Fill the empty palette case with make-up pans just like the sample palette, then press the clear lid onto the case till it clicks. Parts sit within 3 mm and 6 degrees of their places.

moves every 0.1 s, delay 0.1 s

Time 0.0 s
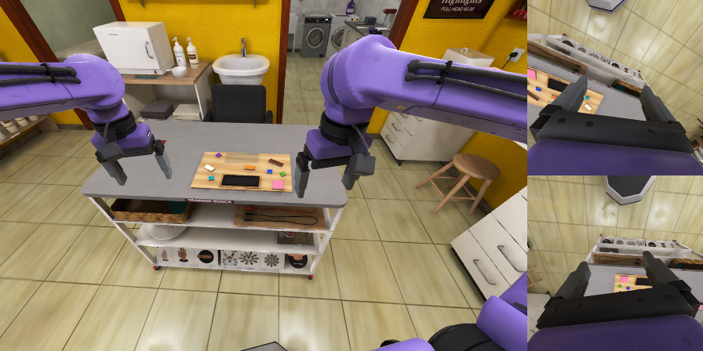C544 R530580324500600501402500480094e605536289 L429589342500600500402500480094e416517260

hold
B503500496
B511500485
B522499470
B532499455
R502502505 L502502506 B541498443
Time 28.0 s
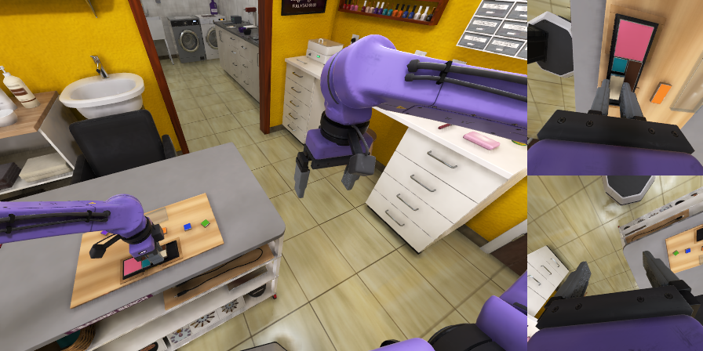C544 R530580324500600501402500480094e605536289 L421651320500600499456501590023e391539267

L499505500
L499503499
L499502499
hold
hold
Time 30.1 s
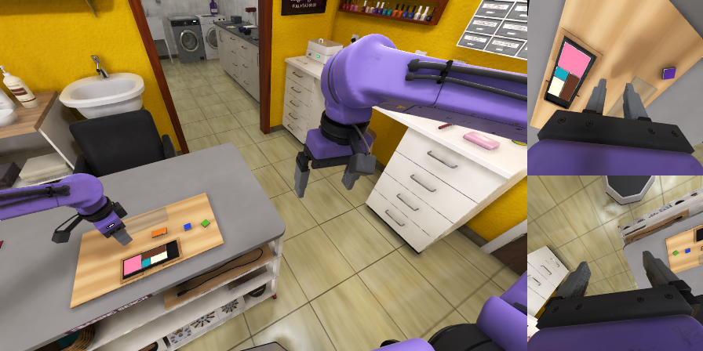C544 R530579324500600501402500480094e605536289 L389646334500600499422501562033e385544265

L446510523501478501500
L458509518501483501500
L474506511
L487503506500495500500
L496501502500498500500
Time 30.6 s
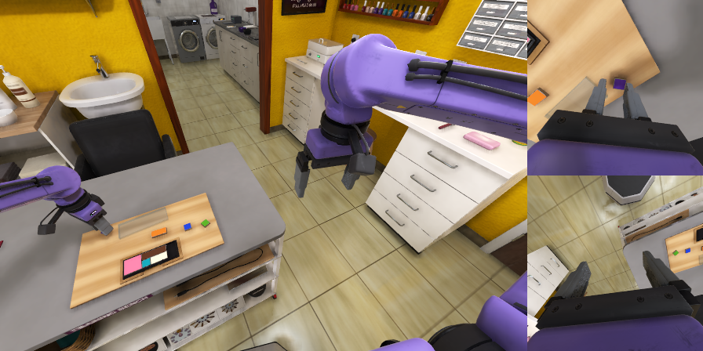C544 R530579324500600501402500480094e606536288 L368649343500600500407500537033e385554271

hold
hold
L500506501
L500511501
L500514501
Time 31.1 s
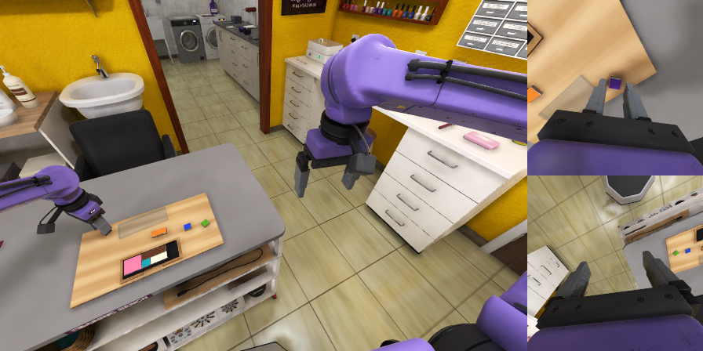C544 R530579324500600501402500480094e605536289 L367650343500600500407500536033e385555272

L500512500
hold
hold
hold
L500500500500500500485
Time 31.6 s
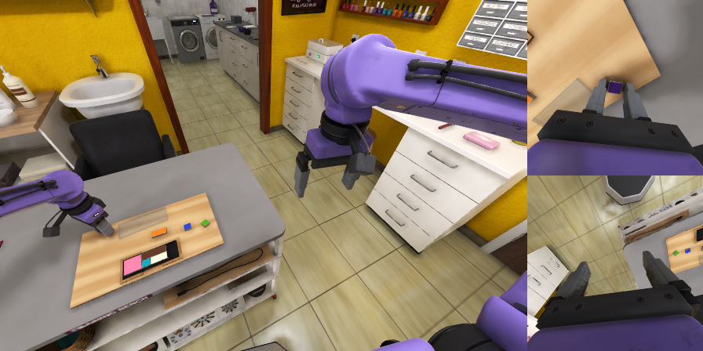C544 R530579324500600501402500480094e605536288 L367654344500600500407500536033e386557273

hold
hold
hold
L500500500500500500493
L500500500500500500504
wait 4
L500491500
L502484500
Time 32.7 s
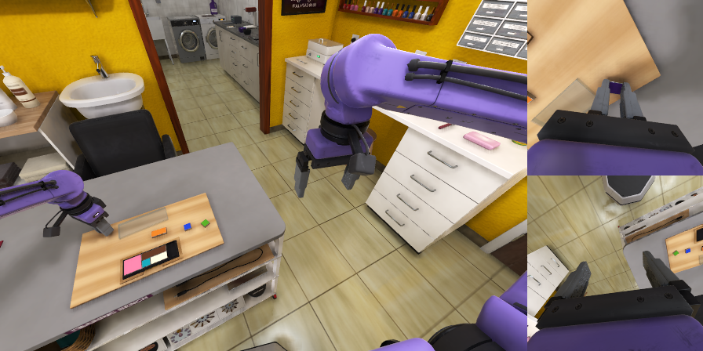C544 R530579324500600501402500480094e605536289 L367654344500600500407500536022e386557273

L512481497500504500500
L524485494500509500500e499483490
L541487490500515500500e500479488
L555488487500520500500e502476488
L567489484500524500500e506474490
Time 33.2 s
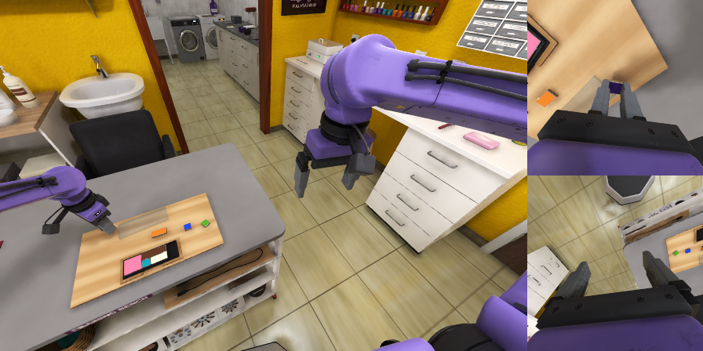C544 R530580324500600501402500480094e605536289 L375648342500600500411500545022e385552270

L575491482500527500500e510475493
L579496481499529500500e513479498
L580501481499529499500e515484504
L576507481499528499500e516488509
L571510482499526499500e517492513
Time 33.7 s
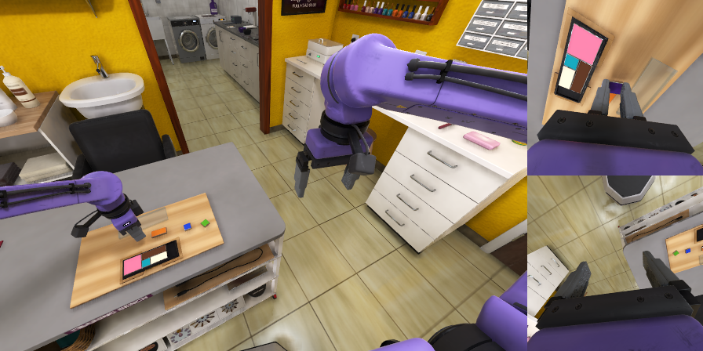C544 R530579324500600501402500480094e605536289 L405646335499600500434499575022e389542268

L559511485500522499500e516496513
L547509488500518499500e514498512
L530506492e509500508
hold
L505501498500502500500
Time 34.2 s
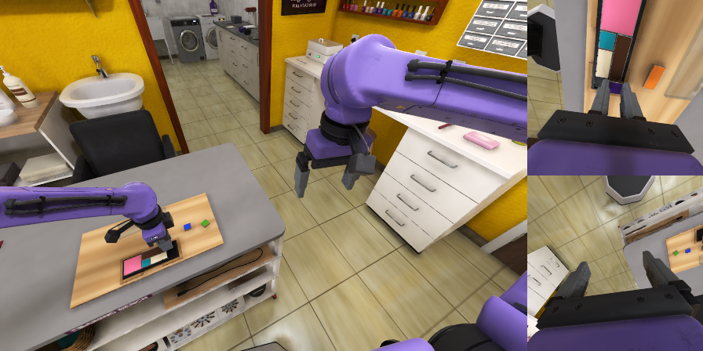C544 R530580324500600501402500480094e605536289 L425650329500600500456500590022e395540273

L501500500
hold
hold
L500503500
L500506500
L500508500
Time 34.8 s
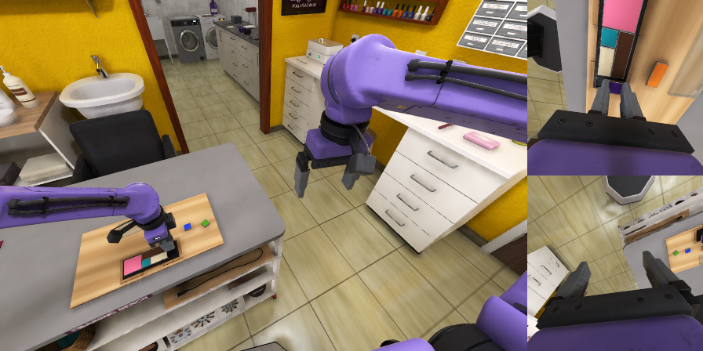C544 R530580324500600501402500480094e605536289 L426650329500600500457500590022e396540273

L500507501
L500505501
L500503501
hold
hold
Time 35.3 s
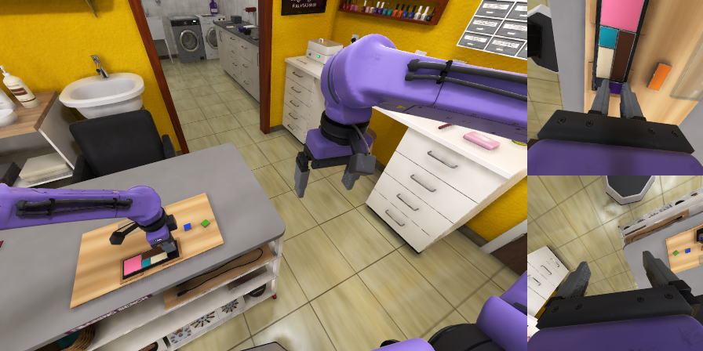C544 R530580324500600501402500480094e605536289 L426652330500600500457500590022e397541275

hold
L500500500500500500510
L500500500500500500503
L500498500
L500493500
L504488504500498500500
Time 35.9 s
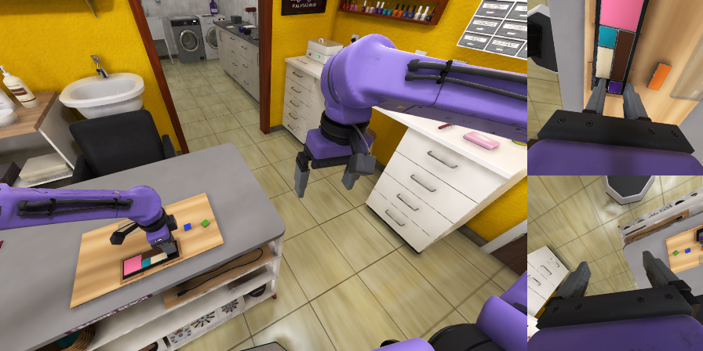C544 R530580324500600501402500480094e605536289 L426652330500600500457500590032e397541275

L512486512500494500500
L523487522500488500504
L533488531500483500500
L540493537500479500507e536505527
L543499540500477500500
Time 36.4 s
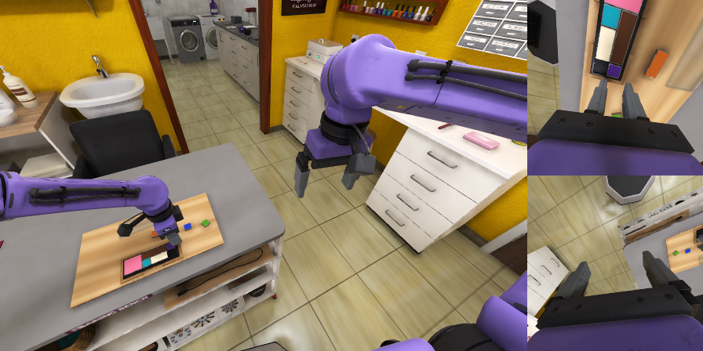C544 R530579324500600501402500480094e606536289 L432648335500600500447500585029e402539278

L541506538500478499500
L536510534501481499500
L527510525501487499500
L516506515501492500500
hold
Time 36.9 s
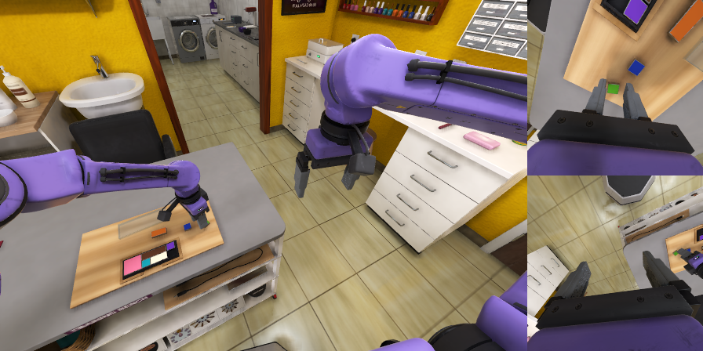C544 R530580324500600501402500480094e605536288 L446649349500600499427500568032e417545289

hold
hold
hold
L499506500
L499512500
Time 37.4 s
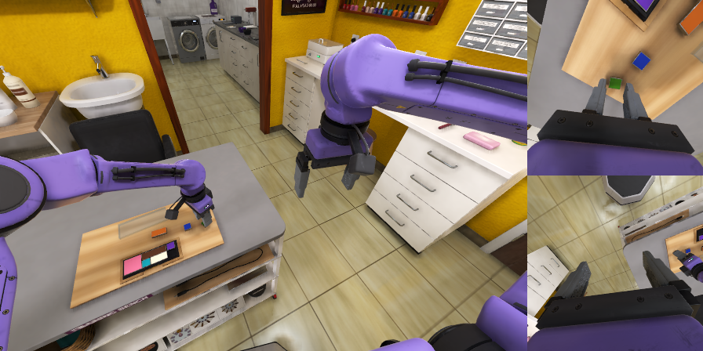C544 R530580324500600501402500480094e605536289 L449650351500600500424500565032e419546290

L499514500
L500511500
L500507500
hold
hold
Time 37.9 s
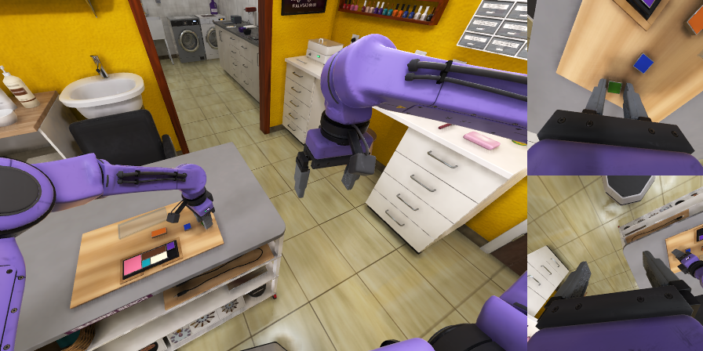C544 R530580324500600501402500480094e605536288 L449654351500600500424500565032e420548291

L500500500500500500485
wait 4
L500500499500500500493
L500500499500500500504
hold
L500499500
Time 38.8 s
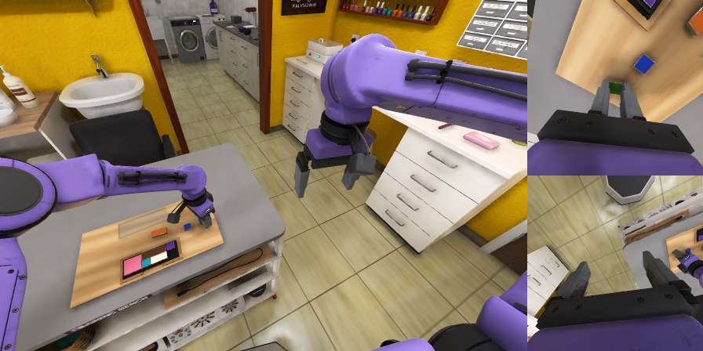C544 R530580324500600501402500480094e605536289 L449654351500600500424500565022e420549291

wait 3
L500500500
hold
hold
L500492500
L499484498
L493480490500504500500
L485482479500509500500
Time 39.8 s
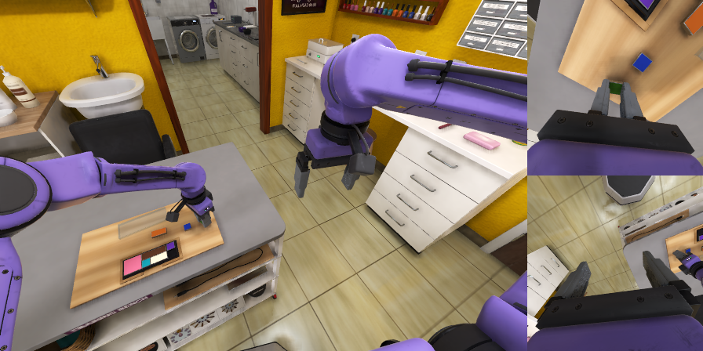C544 R530580324500600501402500480094e605536288 L449652351500600500424500565022e419547290

L474484466500515500500e467479475
L467488456500519500500
L463495450499522500500
L462502448499523500500
L466509453499521500500
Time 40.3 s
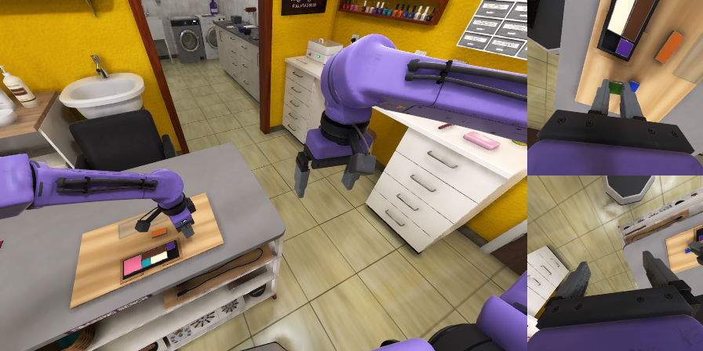C544 R530580324500600500402500480094e606536289 L438647337500600501440499580022e408539281

L473511461499517500500
L483509474499511500500
hold
hold
L499501499
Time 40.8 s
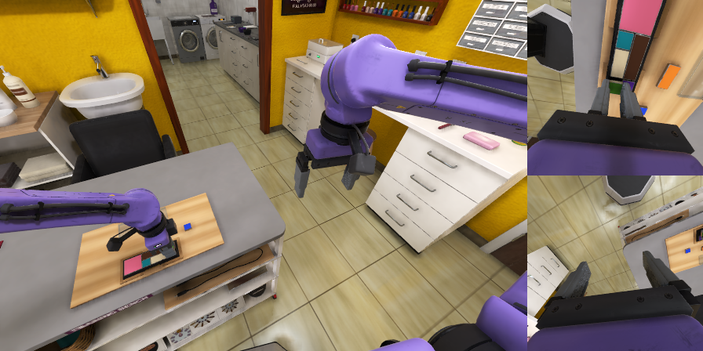C544 R530580324500600501402500480094e606536289 L429650324500600500456500590022e397537272

hold
hold
hold
L500503500
L500506500
L500507500
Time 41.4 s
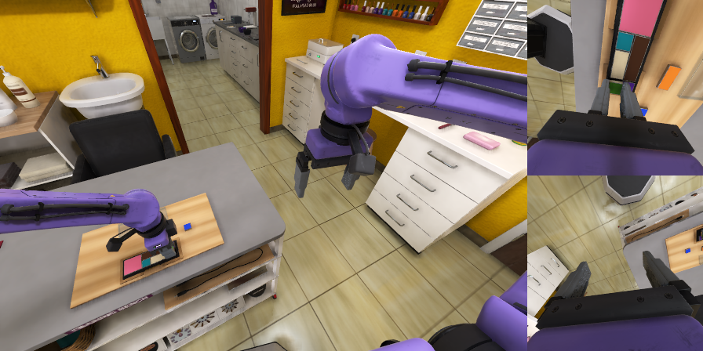C544 R530580324500600501402500480094e605536289 L429650324500600500456500590022e397537272

L500507500
L500505500
hold
hold
hold
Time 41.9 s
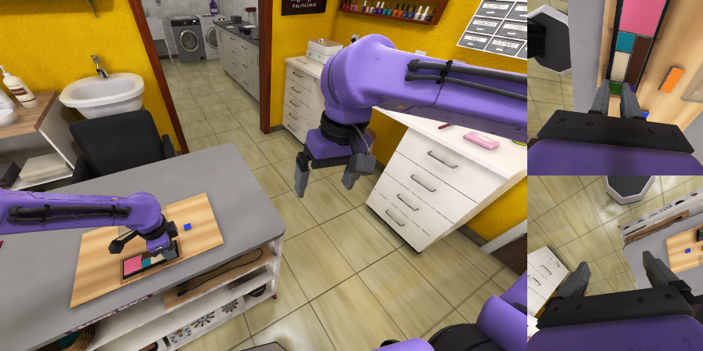C544 R530580324500600501402500480094e605536289 L429652324500600500456500590022e397538273

L500501500500500500510
L500501500500500500503
L500499500
L500495499
L499490501e495498494
L491488507
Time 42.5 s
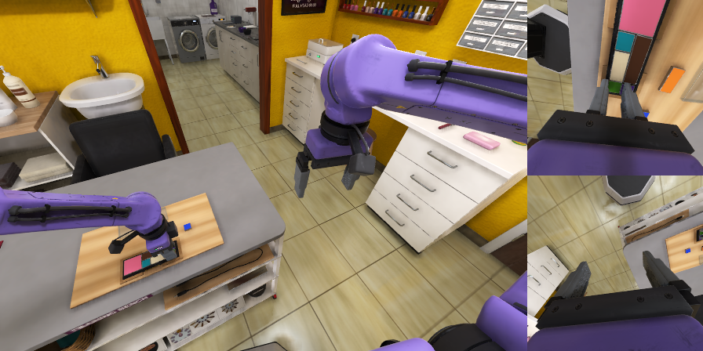C544 R530580324500600501402500480094e605536289 L429652324500600500456500590025e397538273

L482487515500499500515
L469487525
L459488533500498500515
L452491540500498500500
L448496543500497500514
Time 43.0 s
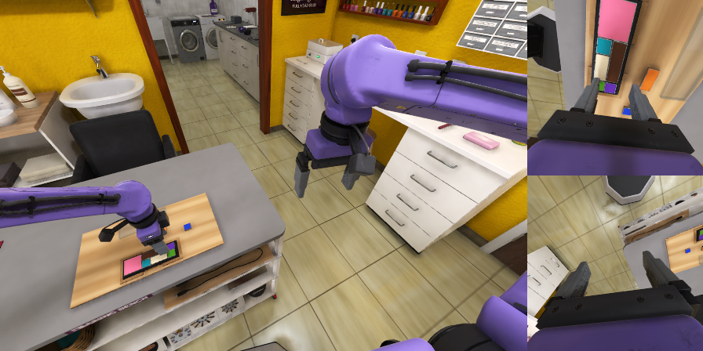C544 R530580324500600501402500480094e605536289 L421647331500600500456500590055e393540271

L447502543
L450508541501497501500
L456511536e498531516
L465512529501498501500
L478508518
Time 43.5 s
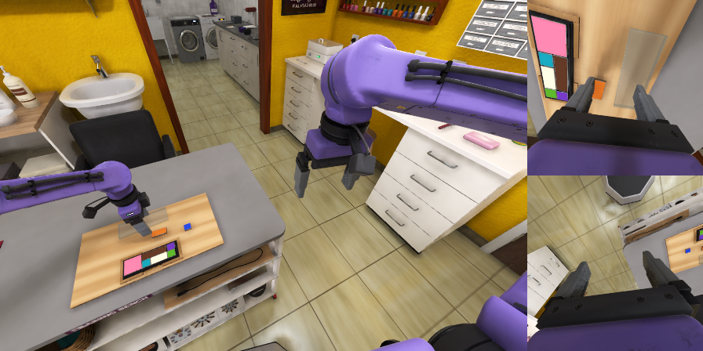C544 R530580324500600501402500480094e605536288 L401648347500600500452501588069e391550276

L489505509
hold
hold
hold
hold
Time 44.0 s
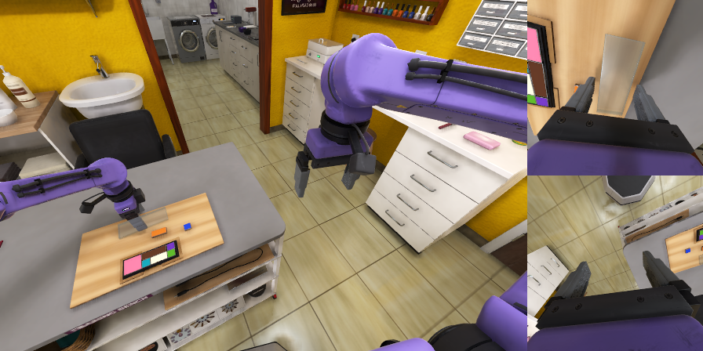C544 R530579324500600501402500480094e605536289 L395650352500600500452500587069e391555278

L500506501
L500512502
L501514501
L501512501
L500508500
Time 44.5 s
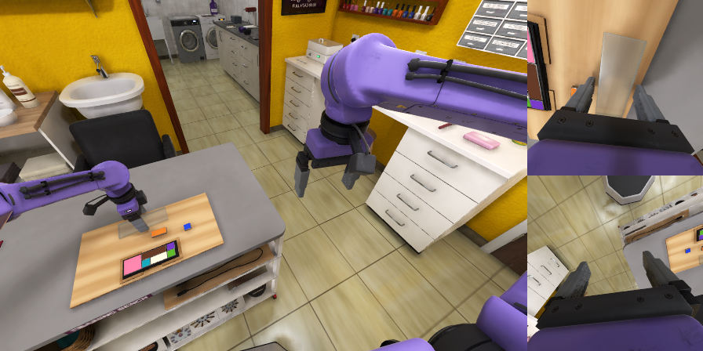C544 R530579324500600501402500480094e605536288 L395653353500600500452500587069e392557279

hold
hold
L500500500500500500480
hold
hold
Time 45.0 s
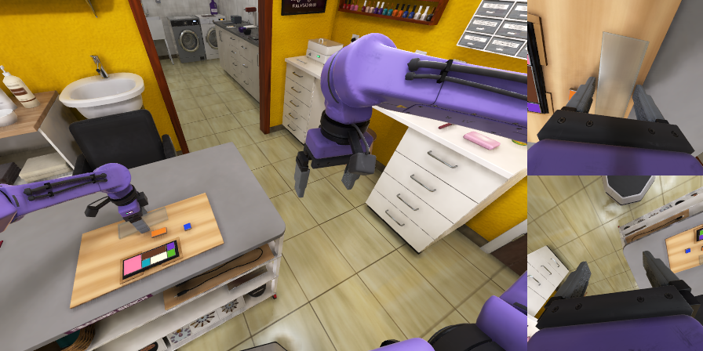C544 R530579324500600501402500480094e605536289 L395655353500600500451500587059e392557280

hold
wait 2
L500490500
L501481498
L507476489499501499500
L514479476
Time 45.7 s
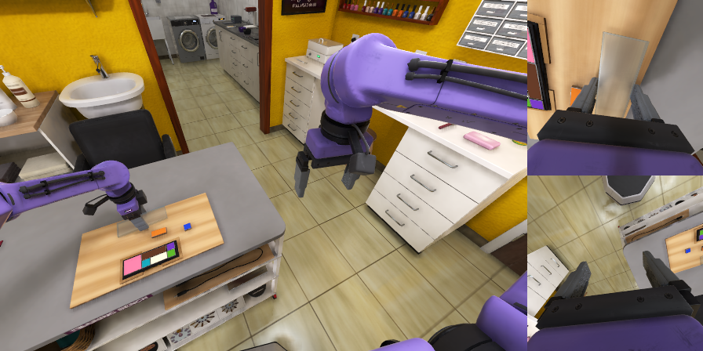C544 R530579324500600500402500480094e605536288 L395651352500600500452500587059e392556279

L523483460498502498500
L530487449497503498500e486473469
L534495441496503497500
L535503439496504497500
L532510445496503497500
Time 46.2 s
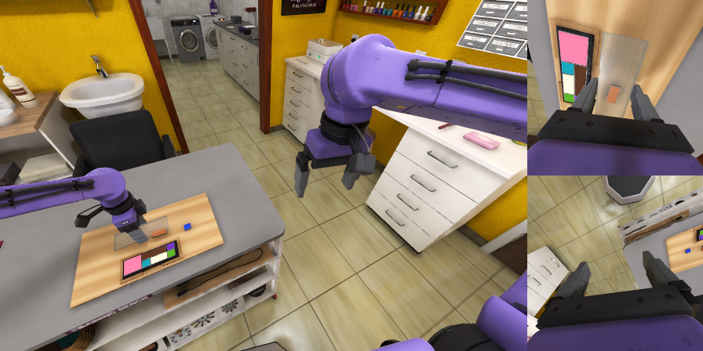C544 R530580324500600500402500480094e605536289 L405646335502600498454503589059e388546270

L527512454
L518510470497501498500
hold
L504502494499501499500
hold
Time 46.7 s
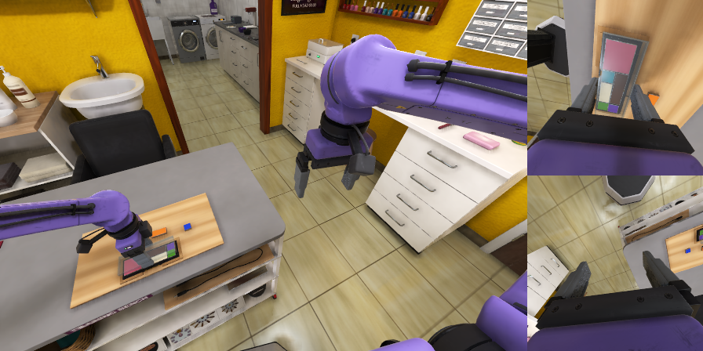C544 R530580324500600501402500480094e605536289 L413650321505600494457507590059e386542264

hold
hold
L500503499
L500506499
L500507499
L500506500
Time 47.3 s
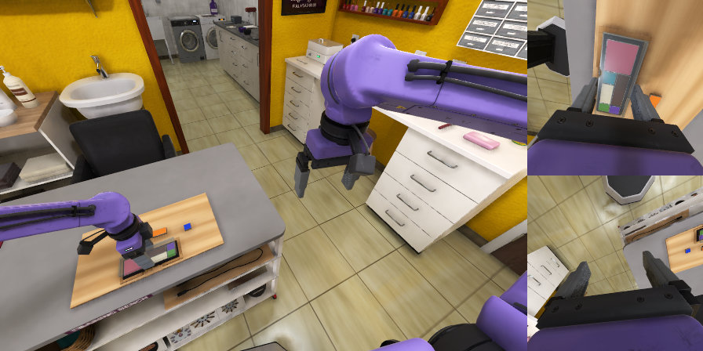C544 R530580324500600501402500480094e605536289 L414651321505600494457507590059e386543264

L501503500
L502501501
L502501501500500501500
L501501500499500502500
L500501499500500502500
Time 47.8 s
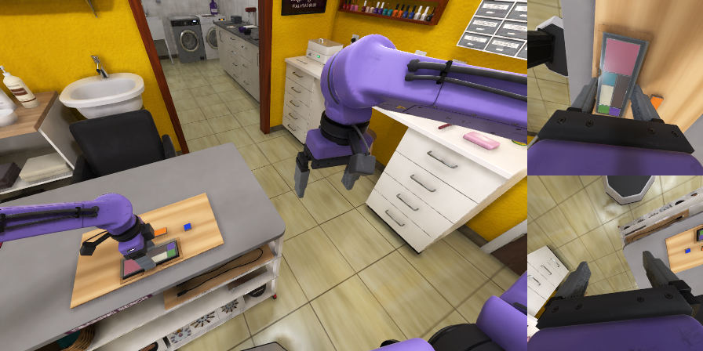C544 R530580324500600501402500480094e605536289 L414652321504600494457507590059e386543265

L500501497
L500502497503500502500
L500502498506500503500
hold
L500501499503500502500
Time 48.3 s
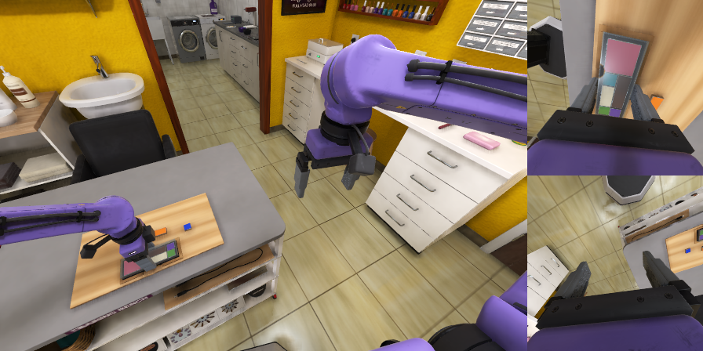C544 R530580324500600501402500480094e605536289 L414653320501600498457502590059e387542265

hold
hold
hold
L500503500e498504501
L500507500
L500509500
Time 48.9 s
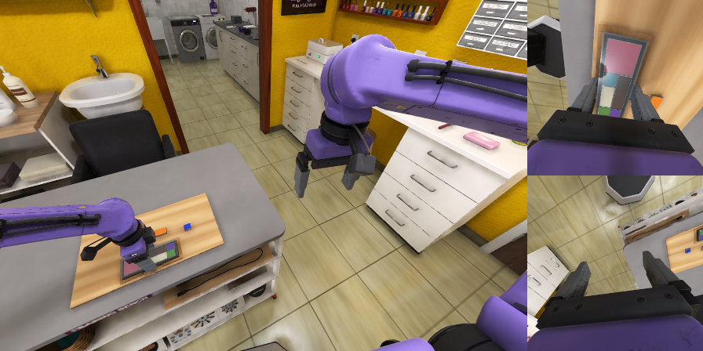C544 R530580324500600501402500480094e605536289 L414653320500600500457500590059e388541265

L500511500
hold
hold
L499505500
L500501500
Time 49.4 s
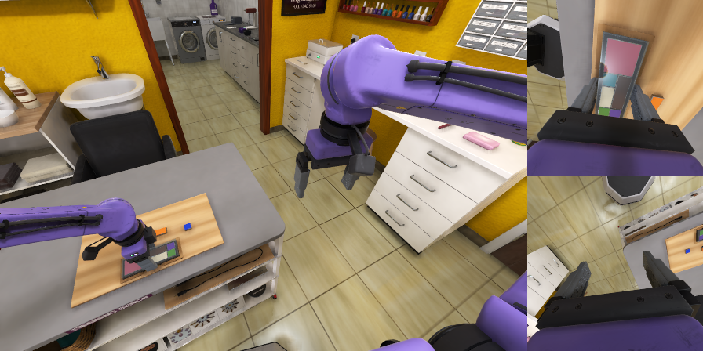C544 R530580325500600501402500480094e605536289 L414654321500600500457500590059e387542266

L500500500
hold
hold
hold
L500500500500500500513
hold
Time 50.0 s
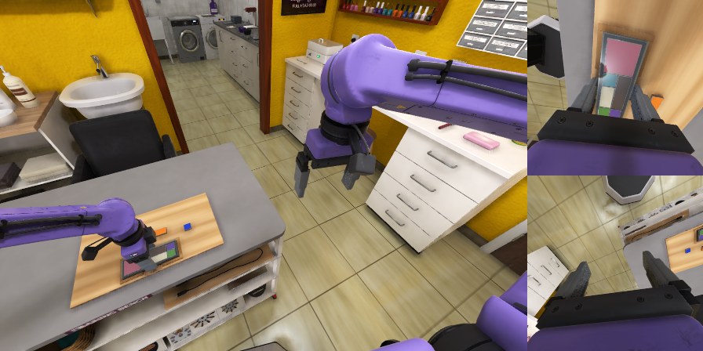C544 R530579324500600501402500480094e605536289 L414653321500600500457500590059e388541265

hold
hold
L500494500
L500484500
L497469498
L492455495e492484470
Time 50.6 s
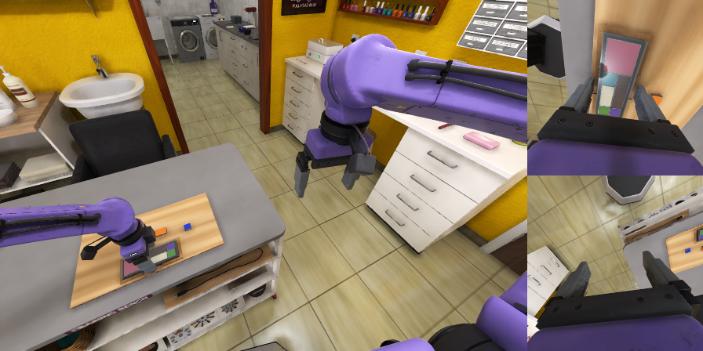C544 R530580324500600501402500480094e605536288 L414652320500600500457500590072e388540264

L485446492e489484460
L477442489
L474447487
L475458487
L481472490
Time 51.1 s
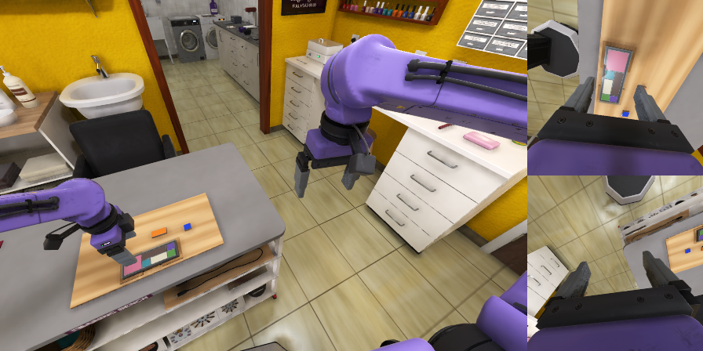C544 R530580324500600501402500480094e605536289 L408632318500600501457499590072e384534249

L489485494
hold
hold
hold
hold
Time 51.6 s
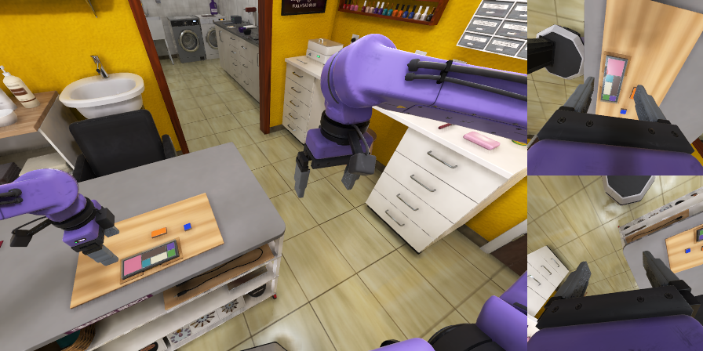C544 R530579324500600501402500480094e605536289 L403625315500600500457500590072e382533242

hold
hold
hold
hold
hold
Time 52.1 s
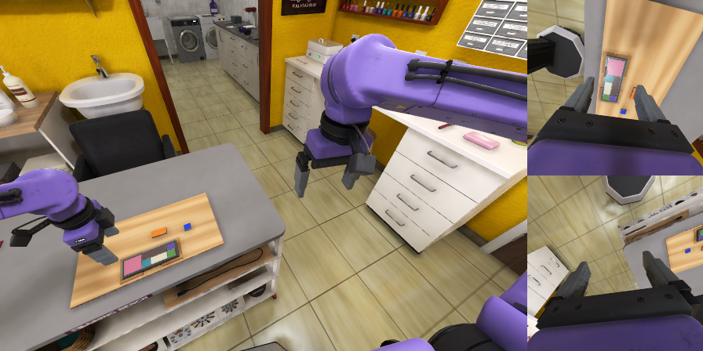C544 R530579324500600501402500480094e605536289 L403624315500600500457500590072e382533242

hold
hold
hold
hold
hold
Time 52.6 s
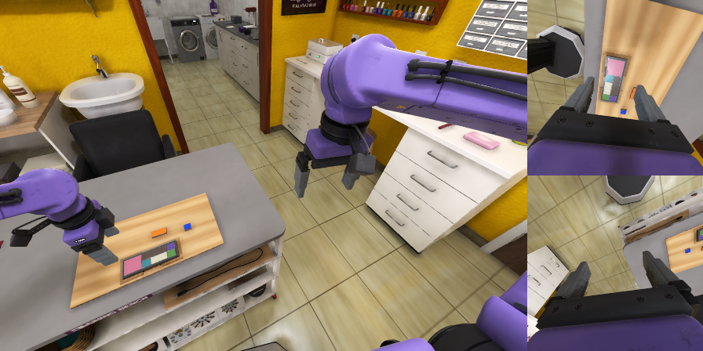C544 R530579324500600501402500480094e605536289 L403625315500600500457500590072e382533242

done
